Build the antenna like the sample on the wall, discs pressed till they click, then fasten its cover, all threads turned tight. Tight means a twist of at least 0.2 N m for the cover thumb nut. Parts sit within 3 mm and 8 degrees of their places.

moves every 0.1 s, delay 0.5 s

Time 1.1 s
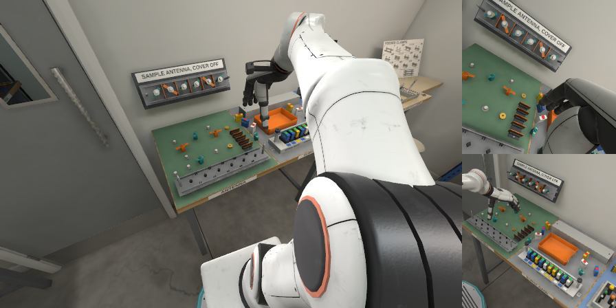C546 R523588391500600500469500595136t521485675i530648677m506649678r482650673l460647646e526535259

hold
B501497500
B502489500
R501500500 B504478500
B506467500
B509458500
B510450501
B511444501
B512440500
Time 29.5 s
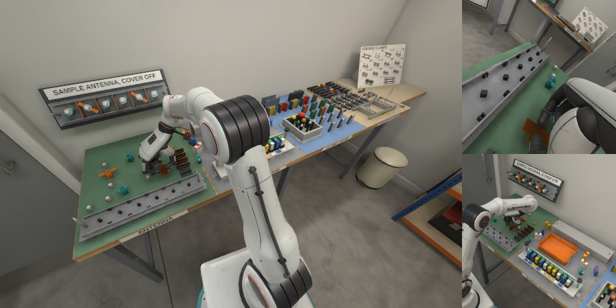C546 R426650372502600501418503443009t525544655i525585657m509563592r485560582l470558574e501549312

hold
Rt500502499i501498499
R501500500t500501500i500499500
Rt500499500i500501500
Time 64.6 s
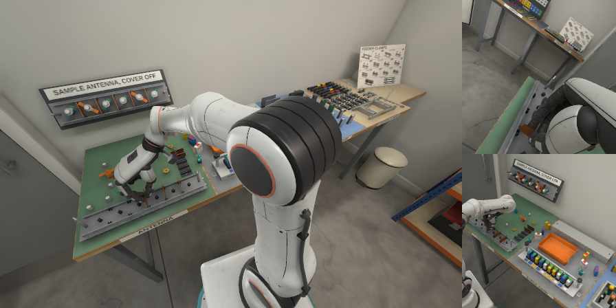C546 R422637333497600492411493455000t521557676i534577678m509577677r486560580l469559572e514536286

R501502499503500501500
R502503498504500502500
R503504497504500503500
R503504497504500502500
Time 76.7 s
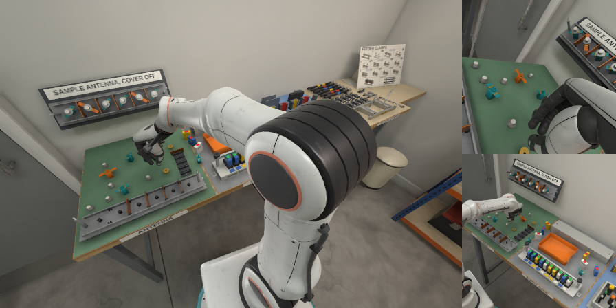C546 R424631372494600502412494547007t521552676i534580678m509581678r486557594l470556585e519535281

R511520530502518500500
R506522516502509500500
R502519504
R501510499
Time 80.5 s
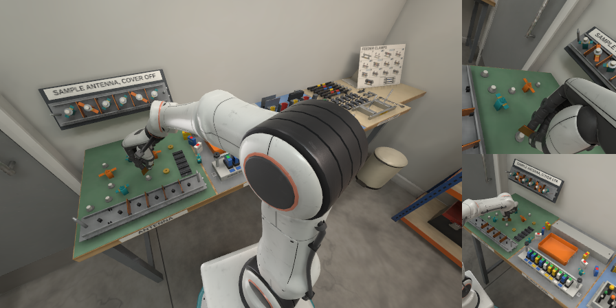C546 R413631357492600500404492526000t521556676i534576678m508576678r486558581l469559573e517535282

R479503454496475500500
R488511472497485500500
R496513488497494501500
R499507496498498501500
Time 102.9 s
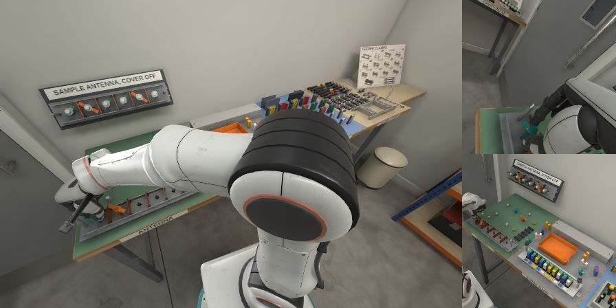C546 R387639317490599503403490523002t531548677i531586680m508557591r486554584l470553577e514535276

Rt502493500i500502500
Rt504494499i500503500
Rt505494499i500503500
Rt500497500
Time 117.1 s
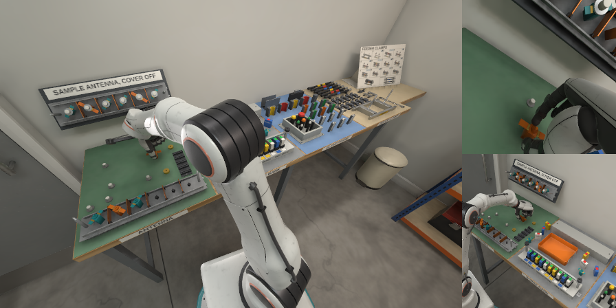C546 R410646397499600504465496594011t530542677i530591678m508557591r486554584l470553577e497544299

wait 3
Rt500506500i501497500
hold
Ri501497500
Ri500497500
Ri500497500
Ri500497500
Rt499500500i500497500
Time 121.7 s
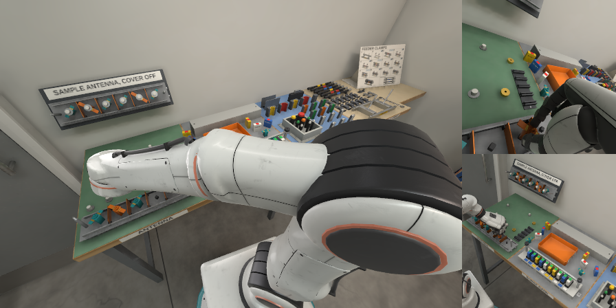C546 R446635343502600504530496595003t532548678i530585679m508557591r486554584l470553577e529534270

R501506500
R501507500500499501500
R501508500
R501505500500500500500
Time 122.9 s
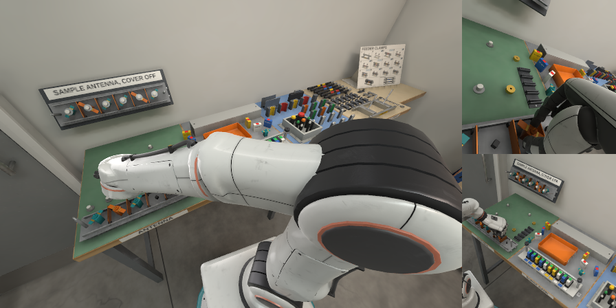C546 R446640344501600503525497597005t528545677i530584679m508557591r486554584l470553577e528534270

Ri500503500
Ri500503500
Ri500503500
hold
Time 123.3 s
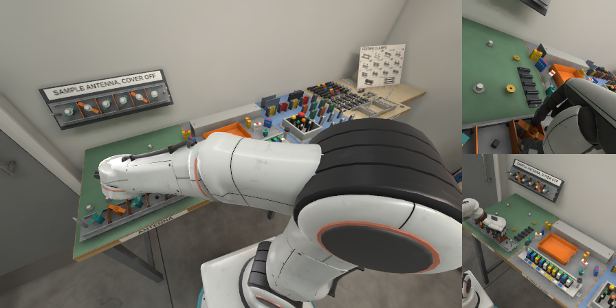C546 R446640344501600503525497597013t532538677i530588679m508557591r486554584l470553577e528534271

Ri500500499
hold
hold
hold
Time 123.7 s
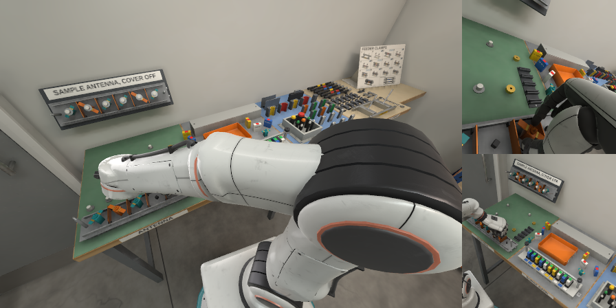C546 R446640344501600503525497597012t530541677i530591679m508557591r486554584l470553577e528534270

R501489500
R502478502500498500500
R505474509500489500500
R507478518500479500500
R509487525500472500500
R510496527500468500500
R509499524501472501500
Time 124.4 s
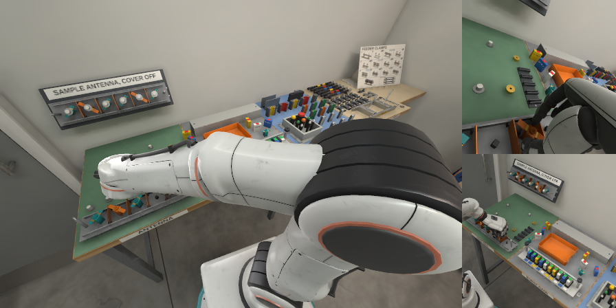C546 R446637344501600503525497597012t530541677i530592678m508557591r486554584l470553577e531534269

R508499519501478501500
R507499517501481501500
R506499516501482501500
R506500515501484501500
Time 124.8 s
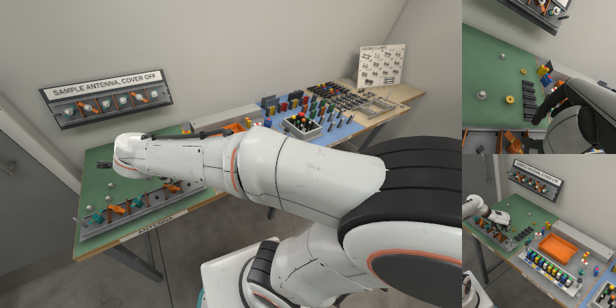C546 R448630352501600502491498600012t530541677i530592678m508557591r486554584l470553577e539535263

R506500514501485501500
R506499514501485501500
R505500513500485501500
R505500514500485501500
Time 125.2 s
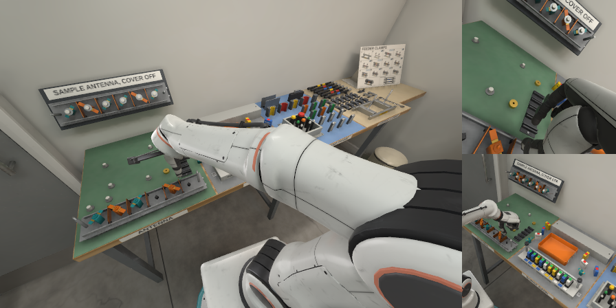C546 R451630359500600502461499592012t530541677i530592678m508557591r486554584l470553577e538535260

R505500514500484500500
R506500514500484500500
R506500514500483501500
R506500516500481501500
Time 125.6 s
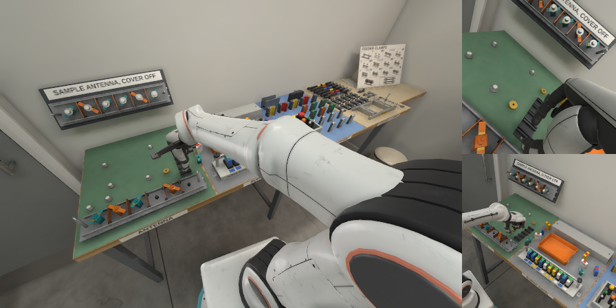C546 R453629366499600502437497578012t530541677i530592678m508557591r486554584l470553577e533534261

R506500520500477500500
R507500522500474500500
R509500525500471500500
R510501528500468500500
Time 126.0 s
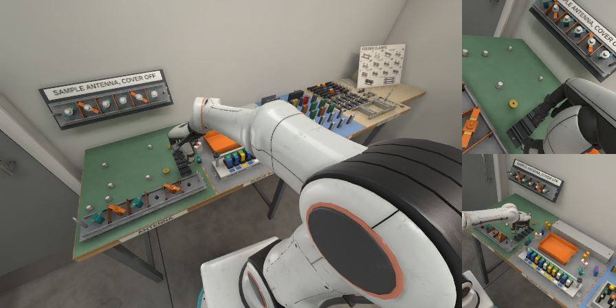C546 R455630372498600501422498563012t530541677i530592678m508557591r486554584l470553577e530534266

R510504529499467500500
R510509526499469500500
R507517516499480500500
R503522506499493499500
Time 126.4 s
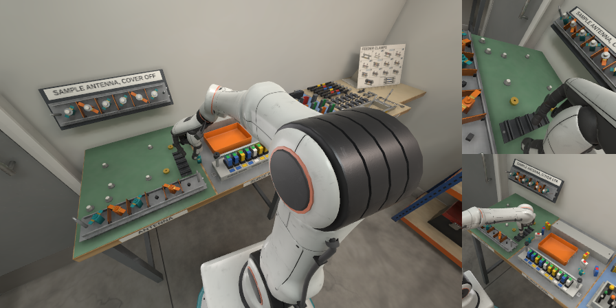C546 R457629380497600501406497533012t530541677i530592678m508557591r486554584l470553577e524534280

R501515500
hold
hold
hold
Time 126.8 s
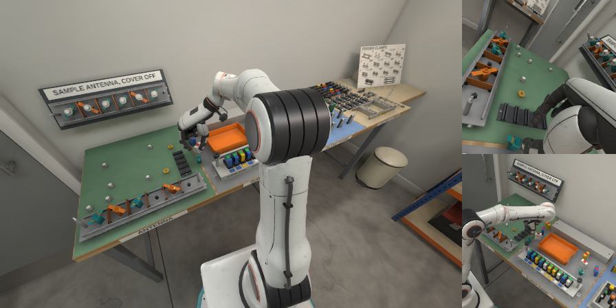C546 R461632393496600500402496481012t530541677i530592678m508557591r486554584l470553577e518543308

hold
hold
hold
R501499498
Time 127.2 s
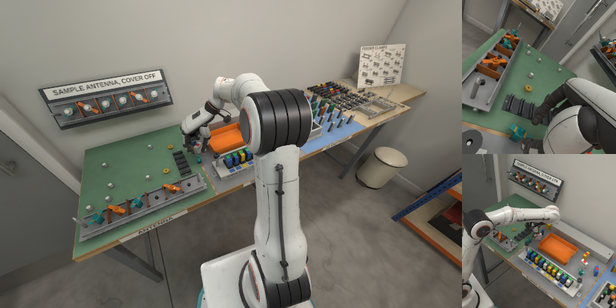C546 R462637394497600499402497479012t530541677i530592678m508557591r486554584l470553577e518544310

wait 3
R501504495
R502509491
R503512491
R502513494
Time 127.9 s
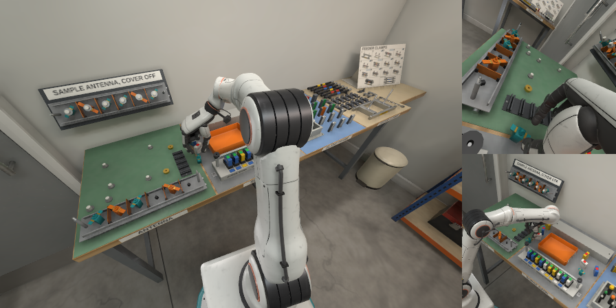C546 R462637393497600499402497479012t530541677i530592678m508557591r486554584l470553577e518544310

R501513497
R501511498500501501500
hold
hold
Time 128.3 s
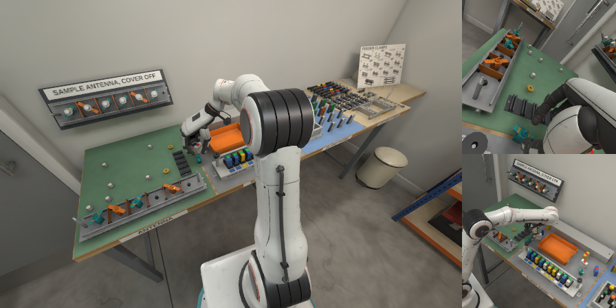C546 R462639392497600499402497479012t530541677i530592678m508557591r486554584l470553577e518543309

R500499499
hold
Rt499506500i500497500
Ri501497500
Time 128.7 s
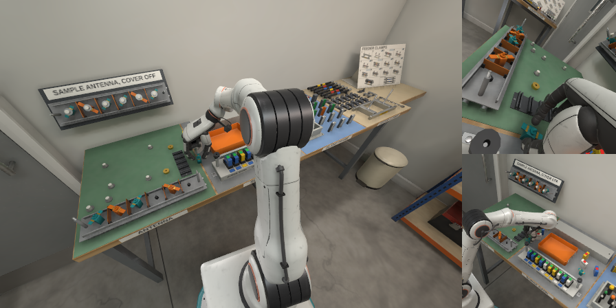C546 R463646390496600499402496480012t530541677i530592678m508557591r486554584l470553577e518543309

Ri501497500
Ri500497500
Ri500497500
Ri500497500
Ri500497500
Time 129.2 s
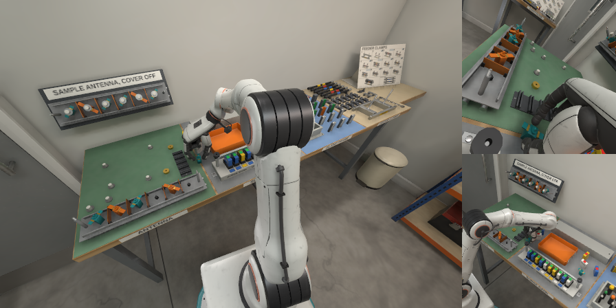C546 R462646390496600499402496480008t530544677i530590678m508557591r486554584l470553577e518543310

Rt500501500i500497500
Rt501502500i499497500
Rt501503499i499497500
Rt502504499i499497500
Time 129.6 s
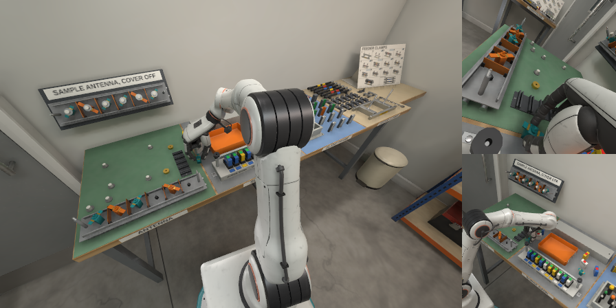C546 R462646390496600499402496480004t529547677i531587678m508557591r486554584l470553577e518543309

Rt502504499
Rt502505499i500497500
R501498499
R501488499
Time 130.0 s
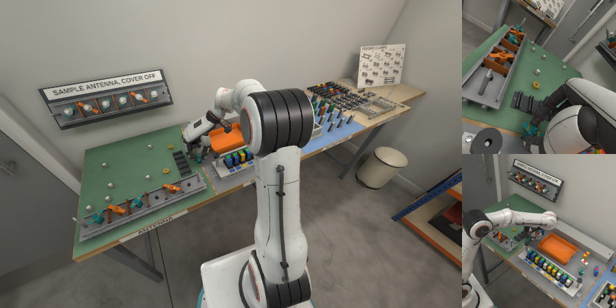C546 R462646390496600499402496480004t529546678i530585679m508557591r486554584l470553577e518543310

R500476498
R495461490501502500500
R488454479500506499500
R478464463500510499500
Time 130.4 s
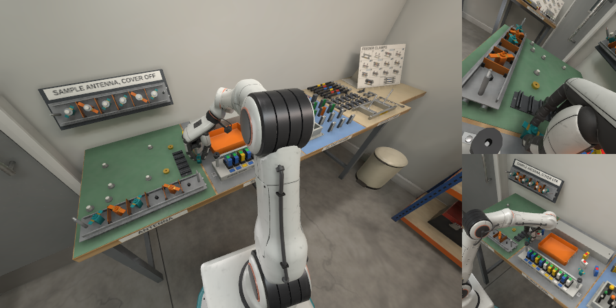C546 R462645390496600499402496480003t531548677i530586680m508557591r486554584l470553577e518543309

R470482451500513500500
R466494444500515501500
R466498443500516501500
R466500443500516501500
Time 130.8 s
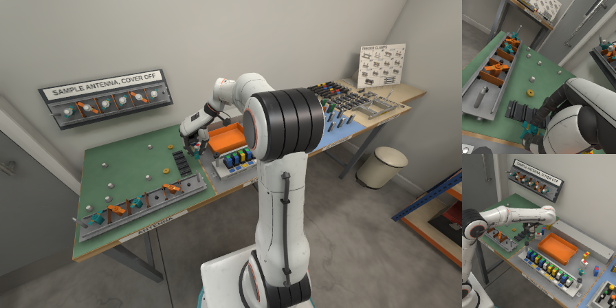C546 R461633387496600499402496482002t531548677i530586680m508557591r486554584l470553577e519541304

R466501444500515501500
R469505448500514501500
R472510454500512501500
R483517471500508501500
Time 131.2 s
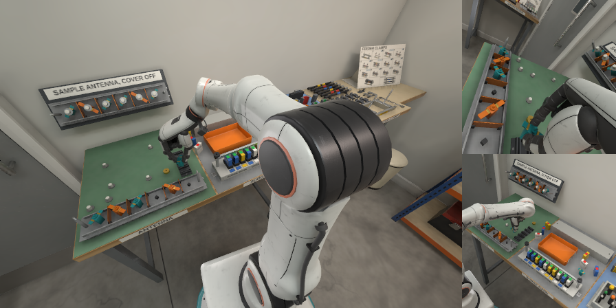C546 R447626366497600500400497503002t532548677i530586680m508557591r486554584l470553577e522535283

R494522489
R500516498
R501506500
hold
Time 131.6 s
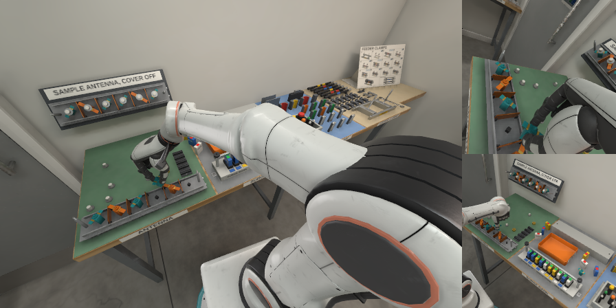C546 R431628341498600501404498528002t532548677i530586680m508557591r486554584l470553577e533534264

hold
hold
hold
R500500501
